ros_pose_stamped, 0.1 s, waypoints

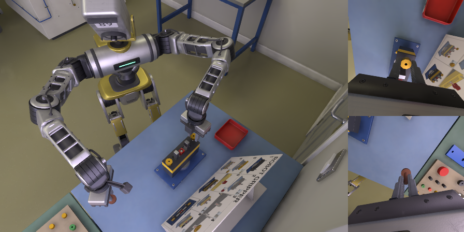R 588 -245 193, 0 0 -100, 90 -44 0, 11. L 490 132 151, 0 0 -100, 93 38 0, 26. Base. Camera 887 -154 965, -52 26 -81, 44 90 0
right_pose: {position: {x: 0.5884, y: -0.2445, z: 0.1933}, orientation: {x: 0.850, y: 0.527, z: 0.000, w: 0.002}}
right_gripper: {position: 0.0110}
left_pose: {position: {x: 0.4896, y: 0.1321, z: 0.1508}, orientation: {x: -0.557, y: -0.831, z: -0.001, w: 0.001}}
left_gripper: {position: 0.0258}
base: {forward: 0.0000, left: 0.0000, turn_left: 0.000}

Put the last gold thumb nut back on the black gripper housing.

right_pose: {position: {x: 0.5882, y: -0.2445, z: 0.1938}, orientation: {x: 0.850, y: 0.527, z: 0.001, w: -0.001}}
right_gripper: {position: 0.0061}
left_pose: {position: {x: 0.4897, y: 0.1320, z: 0.1394}, orientation: {x: -0.558, y: -0.830, z: -0.001, w: 0.001}}
left_gripper: {position: 0.0139}
